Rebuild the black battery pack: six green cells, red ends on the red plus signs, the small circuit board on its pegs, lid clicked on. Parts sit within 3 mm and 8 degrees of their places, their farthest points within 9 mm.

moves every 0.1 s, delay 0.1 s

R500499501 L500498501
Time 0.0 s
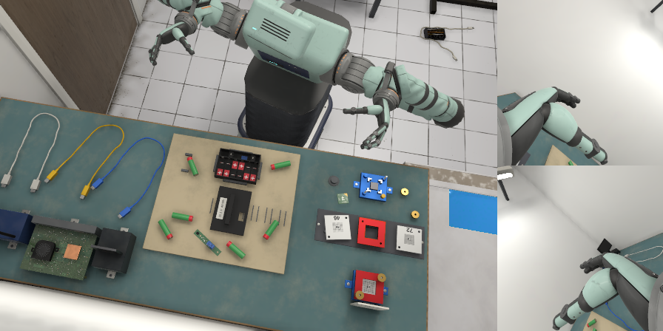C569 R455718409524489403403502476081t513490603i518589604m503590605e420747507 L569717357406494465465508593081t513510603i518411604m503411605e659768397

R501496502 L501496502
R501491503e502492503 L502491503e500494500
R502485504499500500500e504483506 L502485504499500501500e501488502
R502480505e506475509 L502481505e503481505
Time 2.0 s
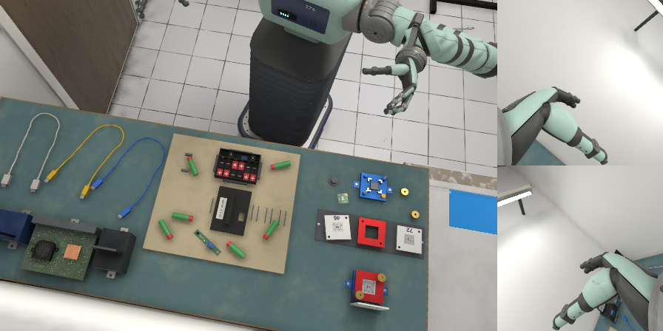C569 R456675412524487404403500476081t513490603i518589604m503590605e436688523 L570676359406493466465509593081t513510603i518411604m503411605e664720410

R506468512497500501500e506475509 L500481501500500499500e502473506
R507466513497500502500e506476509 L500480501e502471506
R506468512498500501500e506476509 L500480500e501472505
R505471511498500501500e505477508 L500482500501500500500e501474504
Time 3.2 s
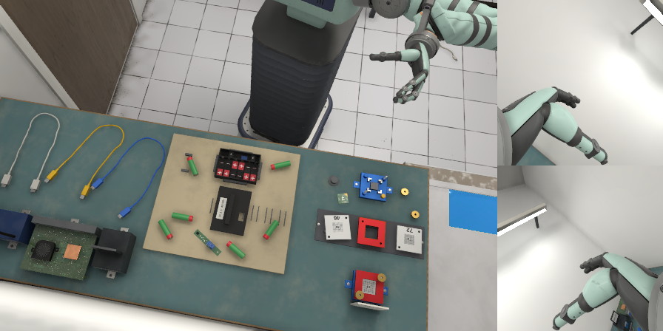C569 R460652420524483405403496476081t513490603i518589604m503590605e440667531 L569662357406494466465508593081t513510603i518411604m503411605e666698414

R501497503 B502499502
B510494508
B521487517
R494501497500500500500 B531480527
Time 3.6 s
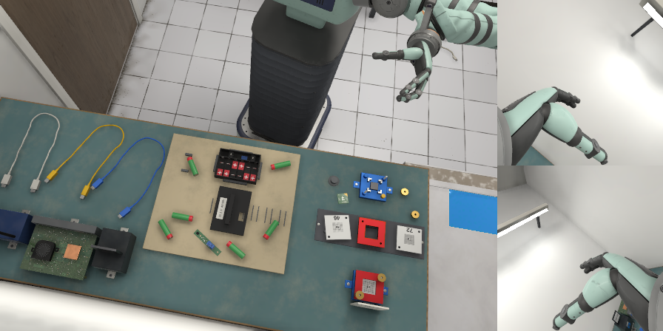C569 R461651418526482405403495474081t513490603i518589604m503590605e438667529 L571662357407493464464508593081t513510603i518411604m503411605e665698414

B540475534
B547472539
B551470543
B552469544
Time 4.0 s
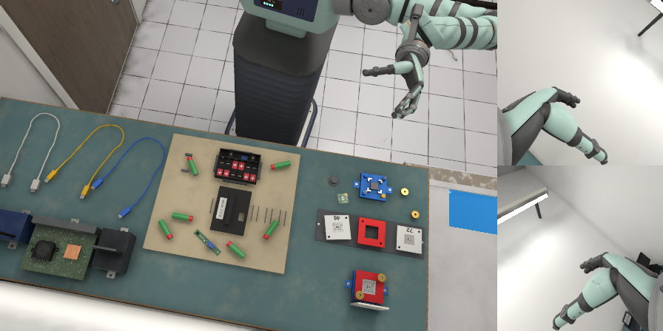C569 R449652394536482409407496464081t513490603i518589604m503590605e419667506 L565662346411494454454508588081t513510603i518411604m503411605e655697414

B549471541
B544474537
L504497504500500500500 B538478532
B528483524
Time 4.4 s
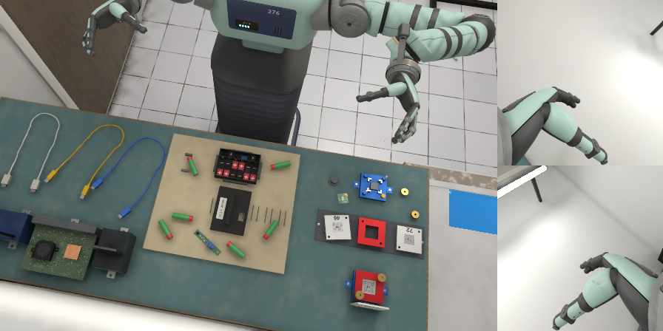C569 R442652367547482414412496453081t513490603i518589604m503590605e397667474 L563662334418494443443508582081t513510603i518411604m503411605e644698413

B517489515
hold
hold
hold
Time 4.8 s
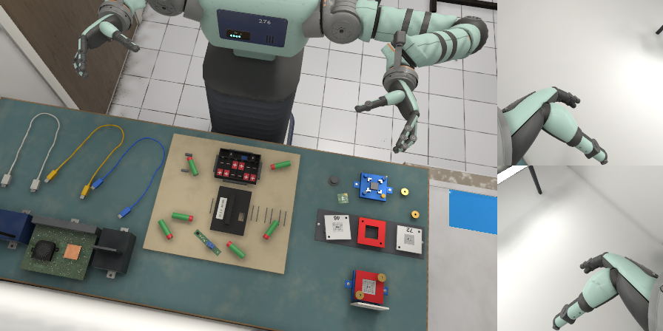C569 R440652359551482416414496449081t513490603i518589604m503590605e390667461 L562662330420495440440508580081t513510603i518411604m503411605e640698412

R501498501
hold
hold
hold
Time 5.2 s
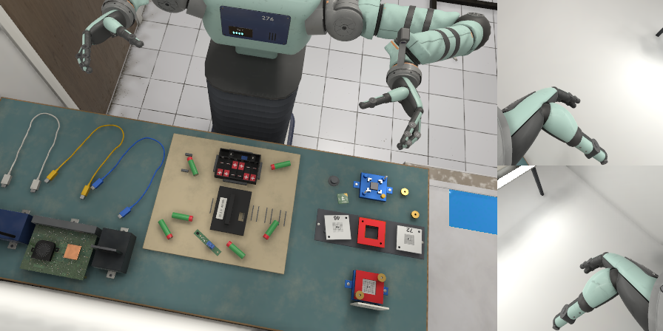C569 R441652360551482416414495449081t513490603i518589604m503590605e390667461 L564662331420494440440508580081t513510603i518411604m503411605e640697413

hold
hold
hold
hold
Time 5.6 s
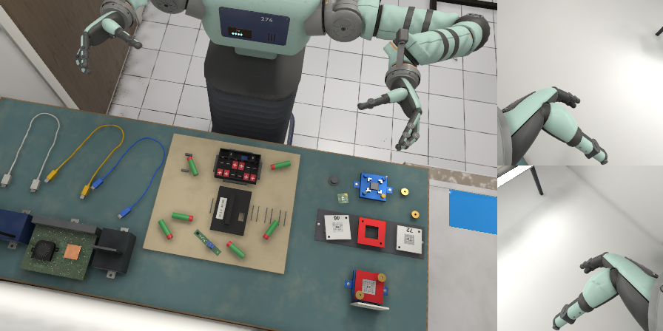C569 R441651360551482416414496449081t513490603i518589604m503590605e390667461 L564662331420494440440508580081t513510603i518411604m503411605e640697412

Ri499500500m500493500
Ri497500500m500474495
Ri496500500m501455478
Ri496500500m502455461
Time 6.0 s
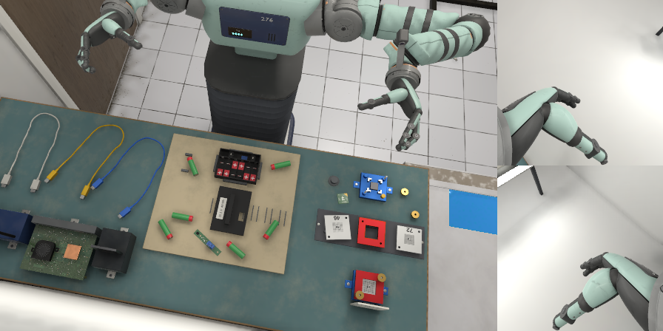C569 R441652360551482416414496449079t513490603i516589604m503574604e390667461 L564662331420494440440508580081t513510603i518411604m503411605e640697412

Rm501472463
Rm500491479
Rm501498494
Rm500499497
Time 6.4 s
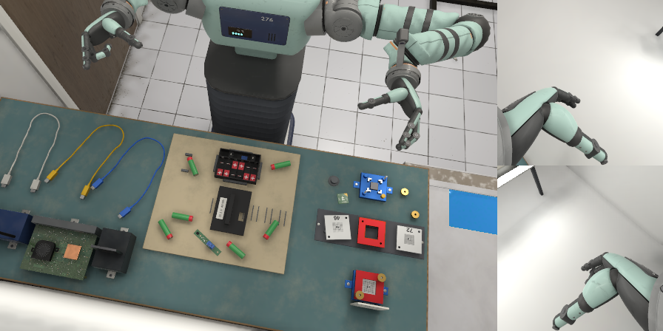C569 R441652360551482416414496449060t513489603i513588604m505537565e390667461 L564662331420494440440508580081t513510603i518411604m503411605e640697412

R499499501
R497501501501500498500m500500497
R492504500503501494500
R484509497505501489500e497504502
R477516495507502483500e495507504
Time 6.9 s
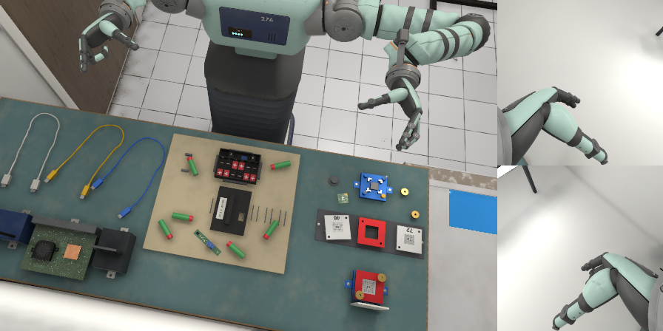C569 R438653359549482415413503450060t513489603i513588604m505537562e390668461 L564662331420494440440508580081t513510603i518411604m503411605e640697412

R472523495509502478500e494510504
R468531494511503472500e492514504
R466538494513503466500e491516503
R467546494514504460500e490519502
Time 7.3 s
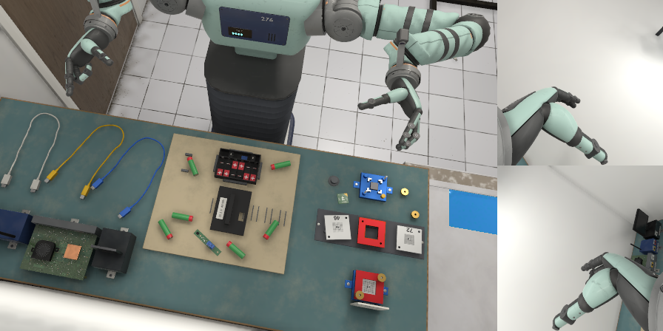C569 R425666355538479410421543456060t513489603i513588604m505537562e386673463 L564662331420494440440508580081t513510603i518411604m503411605e640697412

R472553494515505455500e490520499
R481561494517505450500e488523497
R491565496519506446500e490523493
R503568497522507443500e490525489
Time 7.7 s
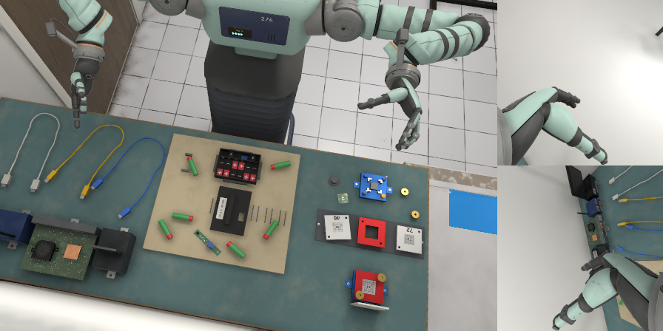C569 R414692352517483403471593478060t513489603i513588604m505537562e381683462 L563662331420494440440508580081t513510603i518411604m503411605e640697412

R515569499525508441500e491525485
R528566502528509441500e493523481
R538561504532511441500e495522475
R544553507536513443500e497518473
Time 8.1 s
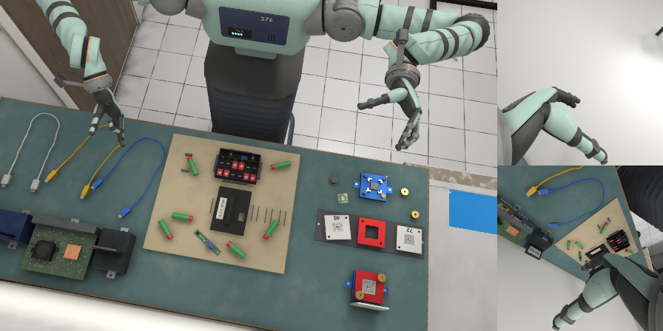C569 R422723351502518402557581516060t513489603i513588604m505537562e377694456 L563662331420494440440508580081t513510603i518411604m503411605e640697413

R548545509539515446500e500514471
R549538510543517450500e501512469 Le500500500
R547531511545518455500e503507467
R543526511546518461500e505503468
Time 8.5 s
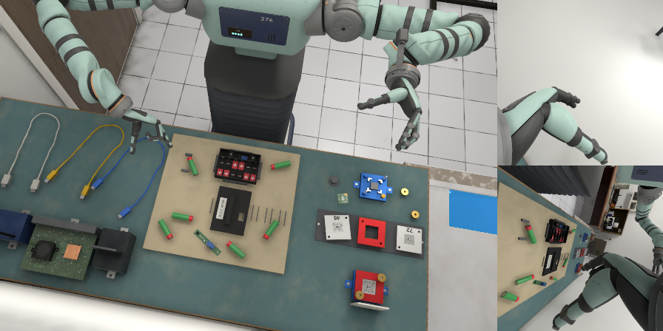C569 R444745356515569429598500520060t513489603i513588604m505537562e377700443 L563662331420494440440508580081t513510603i518411604m503411605e640697413

R537522510547519466500e507500469
R530520508546521472500e508495471
R522519506544521478500e510493472
R515518504541521483500e510492475
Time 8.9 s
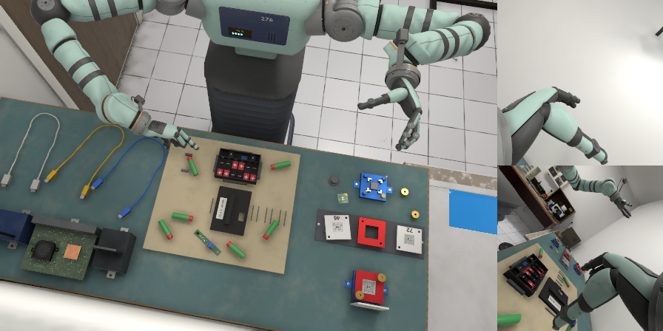C569 R459756361539590481585457471060t513489603i513588604m505537562e381700430 L564662331420494440440508580081t513510603i518411604m503411605e640697413

R509516502538522488500e510489479
R503517501534522491500e510490481
R499514499529520494500e510488483
R496513499524518496500e509489486
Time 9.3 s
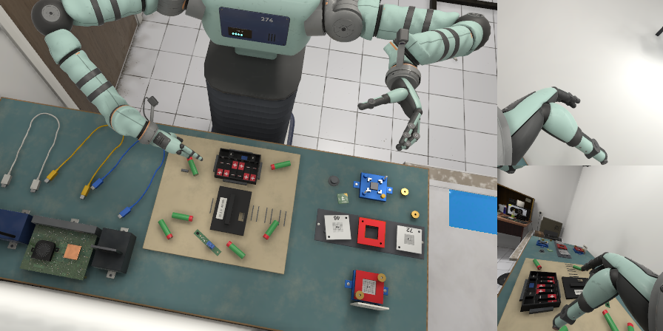C569 R463764362554582516561474425060t513489603i513588604m505537562e385696420 L564662331420494440440508580081t513510603i518411604m503411605e640697413

R494510498519516498500e508490490 Le500501499
R494507499515512499500e506491493
R495505499510509500500e506494493
R497501499505505500500
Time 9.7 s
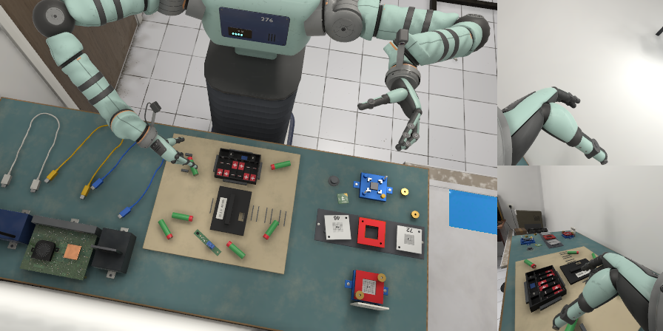C569 R461768362561575525542496409060t513489603i513588604m505537562e389691416 L564662331420494440440508580081t513510603i518411604m503411605e640698412

R498500501502502500500
hold
hold
R500499501
hold
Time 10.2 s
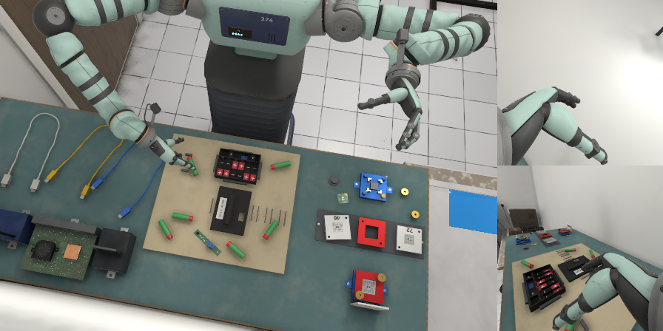C569 R460769361562574526539499408060t513489603i513588604m505537562e389690415 L564662331420494440440508580081t513510603i518411604m503411605e640697413

hold
hold
R500497502
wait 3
Lm500503500
Li498500500m500520498
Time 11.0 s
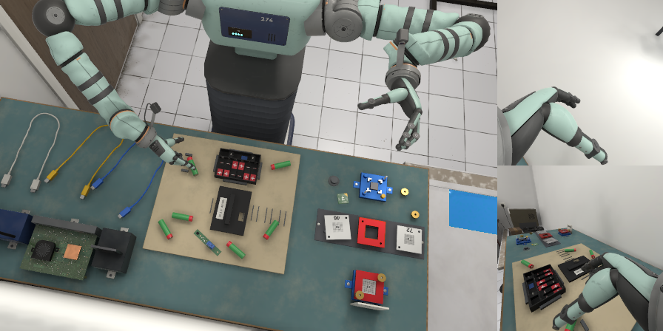C569 R460768362562574526539499408060t513489603i513588604m505537562e389690415 L564662331420494440440508580081t513510603i518411604m503411605e640697413

Li496500500m500543483
Li495500500m501548463
Lm502532462
Lm502513475
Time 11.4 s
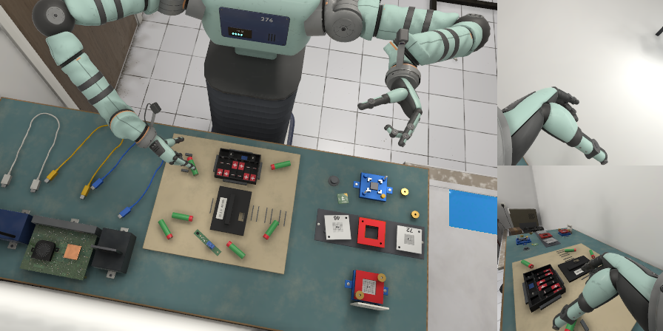C569 R460768362562574526539499408060t513489603i513588604m505537562e389690415 L564662331420494440440508580063t513510603i514411604m504458582e640697413

hold
Lm500501495
hold
L500500500501500501500
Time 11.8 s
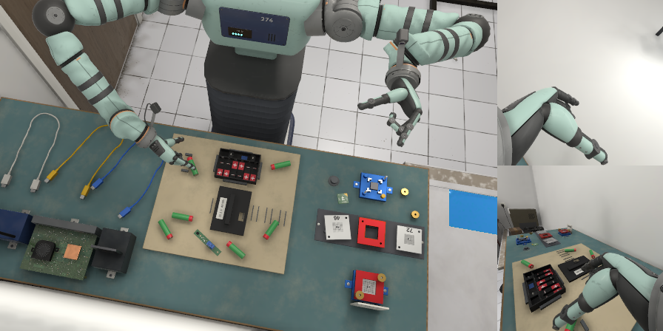C569 R460768362562574526539499408060t513489603i513588604m505537562e389690415 L564662331420494440440508580060t513510603i513413604m505463564e640697413

L501506497505501505500m500500499
L501514492511502511500
L501524487518502518500
L501535483525502524500
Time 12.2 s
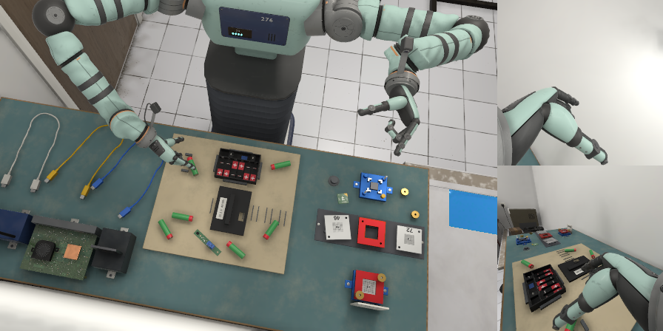C569 R460768362562574526539499408060t513489603i513588604m505537562e389690415 L564667328420491441442490581060t513510603i513413604m505463562e640698412

L499545481532502529500e497510489
L495554481539501533500e496509487
L490563483545498537500e494510484
L485571489550494539500e492510481
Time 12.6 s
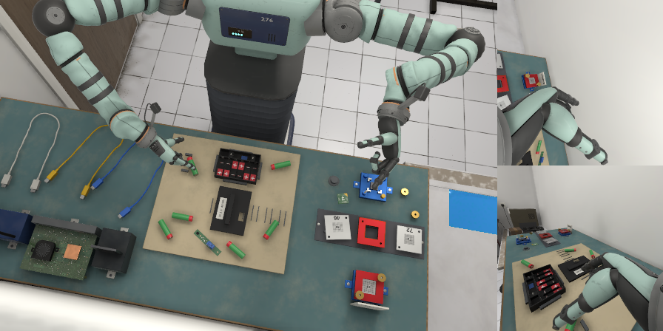C569 R460768361562574525539499408060t513489603i513588604m505537562e389690415 L563689318425484436464428559060t513510603i513413604m505463562e639703407

L479577497556491538500e491512479
L473580507561488536500e488512476
L469580518565483533500e484508474
L467575529569479527500e482505473
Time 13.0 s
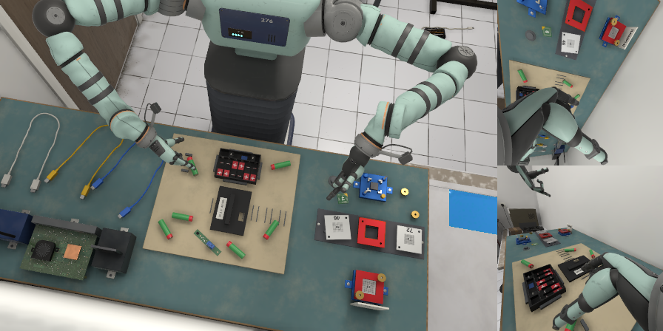C569 R460769361562574526539499408060t513489603i513588604m505537562e389690415 L553726317442508419519405477060t513510603i513413604m505463562e635708398

L467568540571477519500e480503472
L470559547572475512500e478502472
L475547549571473505500e476498473
L480536548568473498500e476496475
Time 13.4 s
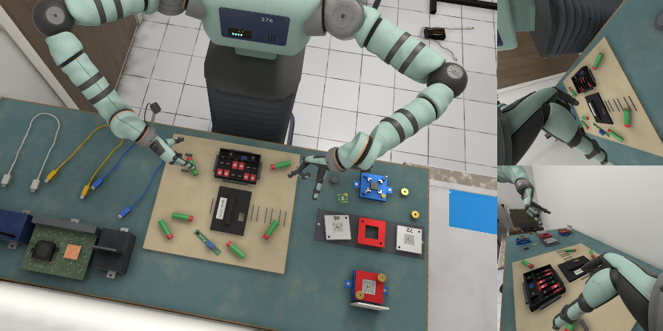C569 R460768362562574525539499408060t513489603i513588604m505537562e389690415 L539757336460574446562479424060t513510603i513413604m505463562e627709386

L485525544564473491500e476493477
L489517538559473487500e478491480
L493510530553473484500e479490483
L496505521546475483500e481490486
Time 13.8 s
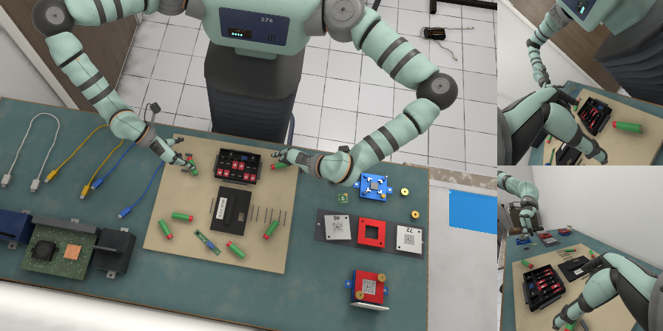C569 R460769362562574526539499408060t513489603i513588604m505537562e389690415 L533769356479596520590527465060t513510603i513413604m505463562e617706377

L498501514540478483500e482489488
L499500508533480484500e484489490
L500499503526482486500e488491493
L500499501520486490500e491494495
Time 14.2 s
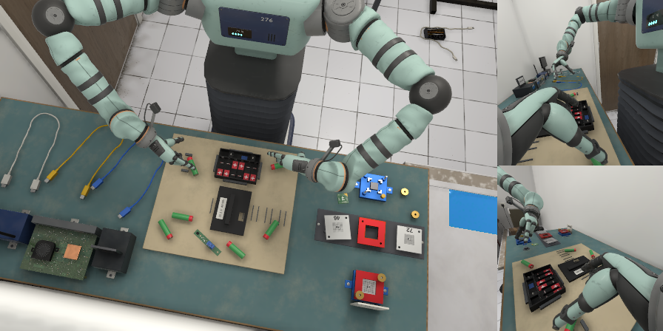C569 R460768362562574526539499408060t513489603i513588604m505537562e389690415 L532769362485574565599511510060t513510603i513413604m505463562e610701371

L500499500513491493500
L500499500507495496500
hold
hold
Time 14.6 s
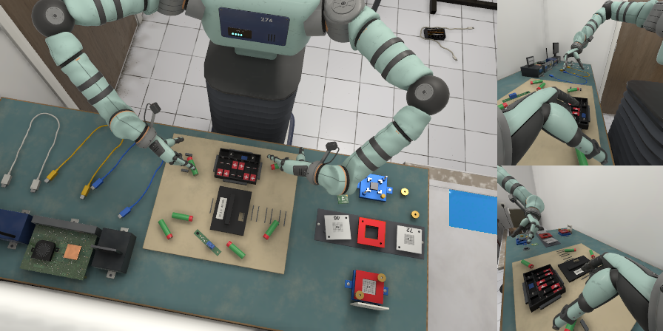C569 R460768362562574526539499408060t513489603i513588604m505537562e389690415 L532769362482563576597499524060t513510603i513413604m505463562e608699370

hold
hold
L501498502
L501497502
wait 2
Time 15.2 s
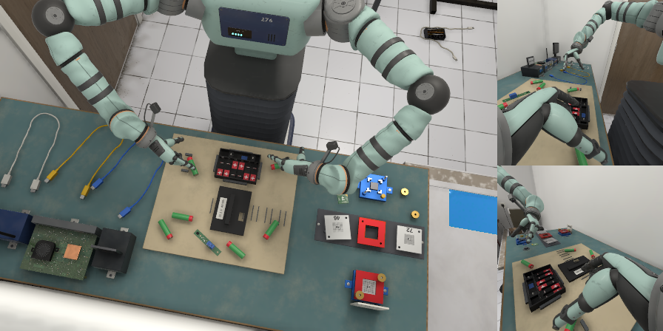C569 R460768362562574526539499408060t513489603i513588604m505537562e389690415 L532769362482563576597500524060t513510603i513413604m505463562e608699370

hold
R500510501t500505501i500495501 L500510502t500496501i500504501
R500522501 L500522502
R500530501t500505501i500495501 L500530500t500496501
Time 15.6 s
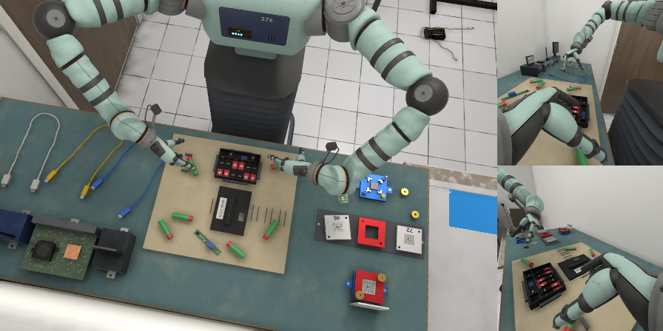C569 R460772362562574526539499408056t513492604i513584605m505537562e389691415 L532772362482563576597500524057t513509604i513416605m505463562e608700370

R500534501t500505501 L500534500500500499500t500495501i500501500
R500530501t500515502i500491501m500500498 L500530501t500491502i500504501m500500498
R500522501t500502500i500503498m500500501 L501522502t500497500i500497499m501500500
R501511501t500510501i500496500m500500499 L501511502t500495501i499500500m500500499
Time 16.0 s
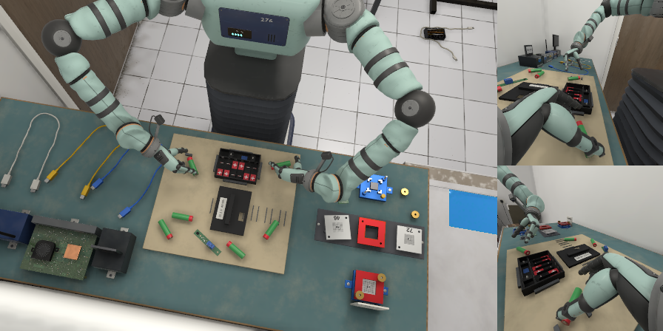C569 R460786361562574526539500408041t513501606i513574608m505537561e389704412 L532786362482562576597499524046t513502605i513422607m505463562e604710367

R501502502t500495499i500511498m500500501 Lt500493501i500504501m500500497
Rt500501500i500505499 L500499501t500504499i500495498m500500501
Rt500512500i500494500m500500498 Li500494498
Rt500496499i500503498m500500501 Lt500506498i500493498
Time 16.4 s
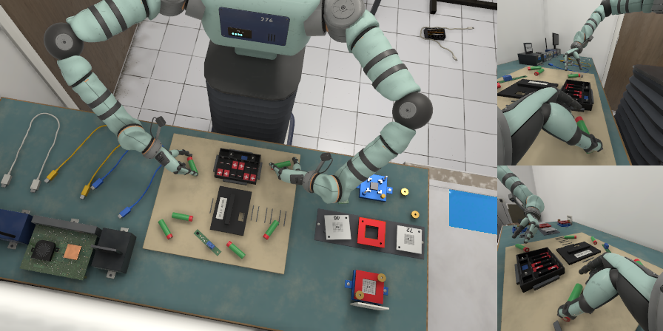C569 R460788362562574526539499408043t513502605i513578607m505537562e389707412 L532788362482563576597499524044t513500606i513422607m505464561e604712367

Rt500505500i500497500m500500499 Lt500503499
Rt500490499i500509498m500500501
hold
Rt500493499m500500501
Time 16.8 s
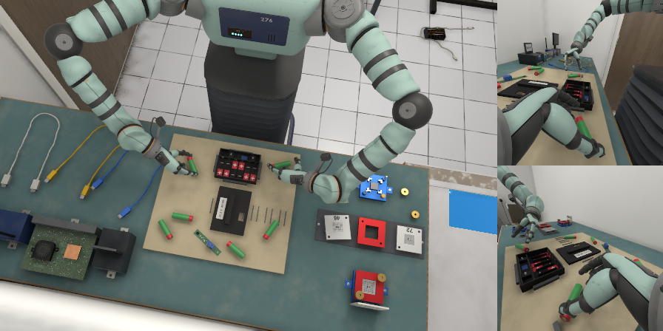C569 R460788362562574526539499408042t513503605i513578606m505537562e389707412 L532788362482563576597499524052t513504604i513417605m506463563e603712367

hold
hold
L499506502
L498514503500500501500e492510497
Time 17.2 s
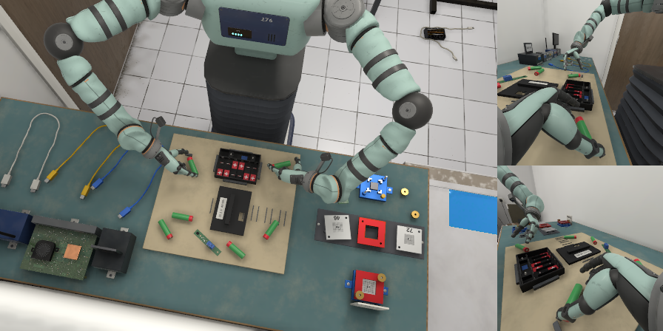C569 R460788362562574526539499408049t513498604i513582605m505537562e389707412 L532789362482563576597499524052t513504604i513417605m506463563e604712367

L499515502e493511498
L499512502
L499508502
L500506502
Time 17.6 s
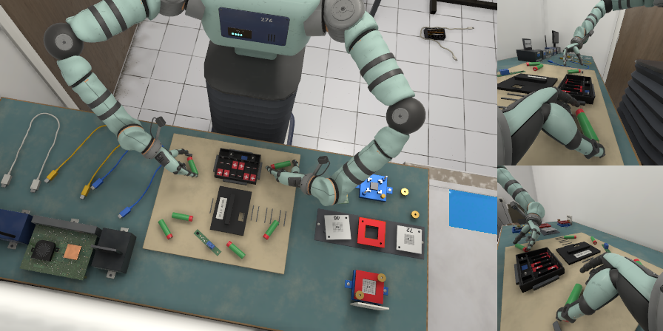C569 R460788362562574526539499408049t513498604i513582605m505537562e389707412 L531795363482562576597500524052t513504604i513417605m506463563e601717366

hold
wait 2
Lt500494500i500505500
hold
Lt500494500i500505500
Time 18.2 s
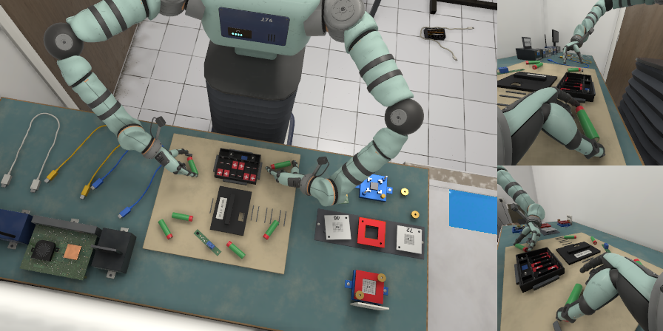C569 R460788362562574526539499408049t513498604i513582605m505537562e389707412 L531796363482563576597500524050t513504604i513418605m506463563e601718366

Lt500494500i500505500
Lt500494500i500505500
Lt500494500i500505500
Lt500496500
Lt500490500i500510500m500500498
Lt501483500i501516500m500500497
Lt501482500i501517500
